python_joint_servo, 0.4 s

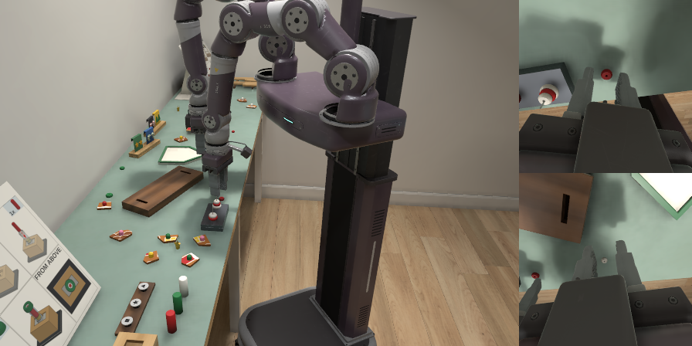R joints 25 27 48 112 0 -7 1, 277 -290 88, 0 0 -100, -43 -90 0, 28. L joints -51 48 37 85 -1 10 2, 289 -95 38, 0 0 -100, -77 -64 0, 32. Torso joints 832. Base. Camera 655 983 678, -37 -81 -46, -91 42 1
right.servo_j([0.433, 0.468, 0.836, 1.954, 0.004, -0.117, 0.010])
right.gripper.move(0.028)
left.servo_j([-0.893, 0.832, 0.646, 1.482, -0.011, 0.176, 0.031])
left.gripper.move(0.032)
torso.move(0.832)
base.move(0.000, 0.000, 0.000)

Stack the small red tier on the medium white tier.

right.servo_j([0.434, 0.468, 0.836, 1.953, 0.001, -0.117, 0.011])
left.servo_j([-0.898, 0.877, 0.647, 1.449, -0.012, 0.164, 0.027])
